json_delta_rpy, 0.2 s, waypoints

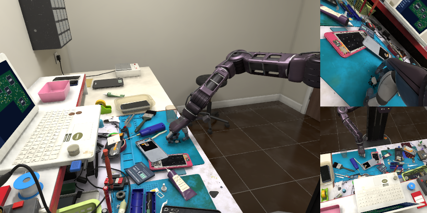R 509 -318 761, 0 0 -100, 100 9 0, 24, tips 13 14 90, 13 65 91, 5 37 62, -8 34 56, -18 33 51. Camera 718 367 1281, -18 -88 -44, -98 21 -3

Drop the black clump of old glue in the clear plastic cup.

{"arm": {"position": {"x": -0.4, "y": 0.0, "z": -1.2}, "rotation": {"roll": -0.1, "pitch": 0.2, "yaw": 0.0}, "grip": 0.21, "thumb": {"thumb_x": 0.9, "thumb_y": 3.4, "thumb_z": 0.0}, "index": {"index_x": 0.6, "index_y": -7.8, "index_z": 0.5}, "middle": {"middle_x": 0.0, "middle_y": 0.0, "middle_z": 0.1}, "ring": {"ring_x": -0.1, "ring_y": 0.1, "ring_z": -0.7}, "little": {"little_x": 0.8, "little_y": -0.1, "little_z": -0.1}}}
